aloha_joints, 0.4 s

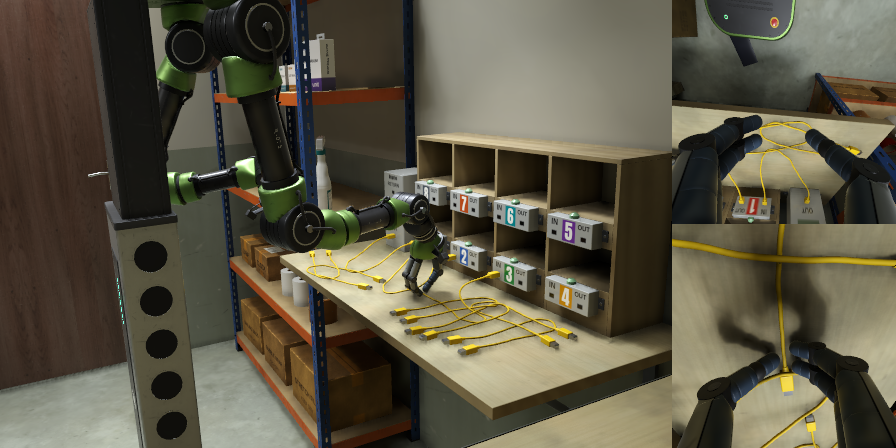R joints -16 5 87 0 -54 -165, 537 -68 877, -6 14 -99, -100 -8 5, 11, tips 0 -13 143, 12 14 145, -12 15 145. L joints -27 -35 135 -43 -104 -66, 284 218 977, 27 0 -96, 0 100 0, 46, tips 0 32 145, 12 -32 146, -12 -31 146. Torso joints 755. Base. Camera -244 -1295 1402, 40 89 -23, 91 -42 -5
[-0.479, -0.608, 2.362, -0.758, -1.820, -1.158, 0.37, 0.000, 0.032, 0.145, 0.012, -0.032, 0.146, -0.012, -0.031, 0.146, -0.279, 0.091, 1.517, -0.006, -0.944, -2.888, 0.08, 0.000, -0.013, 0.143, 0.012, 0.014, 0.145, -0.012, 0.015, 0.145, 0.755, 0.000, 0.000, 0.000]

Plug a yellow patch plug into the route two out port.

[-0.478, -0.607, 2.362, -0.758, -1.819, -1.158, 0.37, 0.000, 0.033, 0.145, 0.012, -0.032, 0.146, -0.012, -0.031, 0.146, -0.337, 0.105, 1.498, -0.051, -0.940, -2.816, 0.19, 0.000, -0.021, 0.145, 0.012, 0.021, 0.147, -0.012, 0.020, 0.147, 0.755, 0.000, 0.000, 0.000]
